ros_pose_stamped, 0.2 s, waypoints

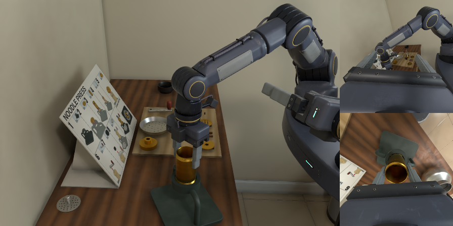R 559 78 185, 1 0 -100, -61 79 0, 58. L 391 256 458, 27 -96 -7, -92 -24 -31, 110. Base. Camera 689 776 731, -11 -86 -50, -99 12 0
right_pose: {position: {x: 0.5588, y: 0.0784, z: 0.1854}, orientation: {x: -0.321, y: 0.947, z: 0.000, w: 0.003}}
right_gripper: {position: 0.0576}
left_pose: {position: {x: 0.3908, y: 0.2563, z: 0.4579}, orientation: {x: 0.507, y: -0.527, z: 0.602, w: 0.320}}
left_gripper: {position: 0.1100}
base: {forward: 0.0000, left: 0.0000, turn_left: 0.000}

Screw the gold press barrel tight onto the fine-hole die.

right_pose: {position: {x: 0.5589, y: 0.0783, z: 0.1854}, orientation: {x: -0.324, y: 0.946, z: 0.000, w: 0.002}}
right_gripper: {position: 0.0686}
left_pose: {position: {x: 0.3901, y: 0.2562, z: 0.4581}, orientation: {x: 0.507, y: -0.527, z: 0.602, w: 0.320}}
base: {forward: 0.0001, left: 0.0002, turn_left: 0.001}
